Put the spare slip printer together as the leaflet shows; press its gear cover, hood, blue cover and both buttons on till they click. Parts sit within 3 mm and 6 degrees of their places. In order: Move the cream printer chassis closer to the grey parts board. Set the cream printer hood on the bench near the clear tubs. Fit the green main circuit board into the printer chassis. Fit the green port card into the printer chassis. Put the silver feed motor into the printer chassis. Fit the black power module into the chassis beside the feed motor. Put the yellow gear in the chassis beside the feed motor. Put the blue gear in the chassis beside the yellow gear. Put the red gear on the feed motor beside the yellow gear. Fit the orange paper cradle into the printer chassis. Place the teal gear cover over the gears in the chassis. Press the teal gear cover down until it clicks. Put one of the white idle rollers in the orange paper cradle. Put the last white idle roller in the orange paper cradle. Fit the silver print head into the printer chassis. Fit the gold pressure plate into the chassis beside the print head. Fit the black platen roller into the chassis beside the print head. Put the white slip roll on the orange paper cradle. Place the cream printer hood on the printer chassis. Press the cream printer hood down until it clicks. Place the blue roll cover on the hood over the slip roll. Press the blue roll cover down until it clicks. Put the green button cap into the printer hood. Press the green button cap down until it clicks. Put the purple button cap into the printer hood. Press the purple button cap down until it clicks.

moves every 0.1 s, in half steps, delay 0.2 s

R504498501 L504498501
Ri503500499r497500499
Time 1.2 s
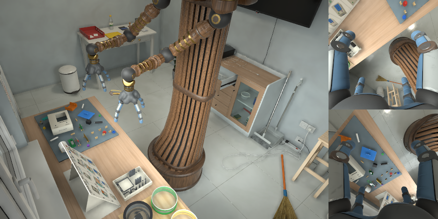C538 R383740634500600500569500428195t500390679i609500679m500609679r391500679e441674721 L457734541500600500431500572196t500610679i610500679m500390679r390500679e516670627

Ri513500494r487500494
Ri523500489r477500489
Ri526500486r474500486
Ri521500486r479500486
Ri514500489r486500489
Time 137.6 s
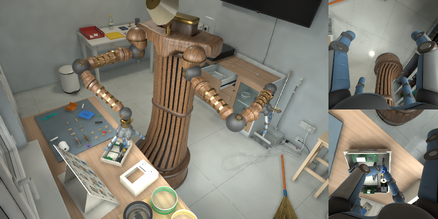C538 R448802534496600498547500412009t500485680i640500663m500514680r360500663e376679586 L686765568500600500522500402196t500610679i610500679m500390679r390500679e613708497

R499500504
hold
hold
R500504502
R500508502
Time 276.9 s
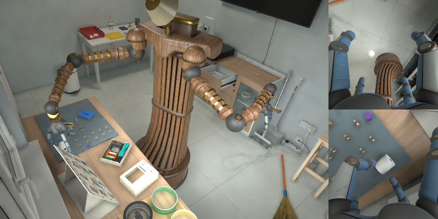C538 R339794533501600501421501438062t500459679i646500658m500541679r354500658e351691631 L686765568500600500522500402196t500610679i610500679m500390679r390500679e613709497

R502500502
hold
hold
hold
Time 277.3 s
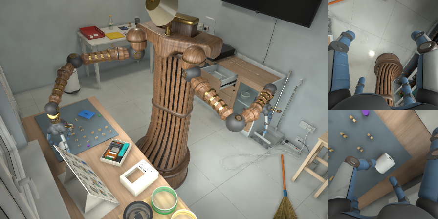C538 R338795533500600500421500439062t500459679i646500658m500541679r354500658e351692631 L686765568500600500522500402196t500610679i610500679m500390679r390500679e613709498

R500512502
R500528502
R502540502
R502544502e506524485
R499534504
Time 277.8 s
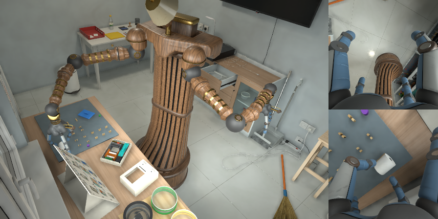C538 R338798533500600500421500439062t500459679i646500658m500541679r354500658e351694631 L686765568500600500522500402196t500610679i610500679m500390679r390500679e613709498

R499518504
R499506504
R500502502
Rt500503500m500497500
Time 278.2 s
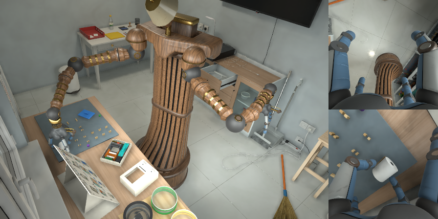C538 R338806533500600500421500439062t500459679i646500658m500541679r354500658e352698630 L686765568500600500522500402196t500610679i610500679m500390679r390500679e613709497

Rt500505500m500494500
Rt500505500
Rt500505500m500494500
Rt500505500m500494500
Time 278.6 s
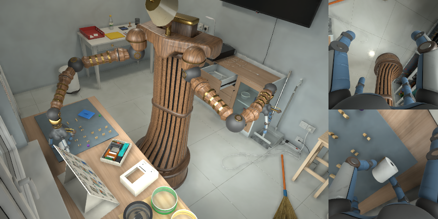C538 R338806533500600500421500439057t500462679i646500658m500539679r354500658e352698629 L686765568500600500522500402196t500610679i610500679m500390679r390500679e613709497

Rt500501499m500498499
Rt500504498i498500502m500494497r502500502
Rt500507497i493500506m500489495r506500505
Rt500509496m500487494r508500506
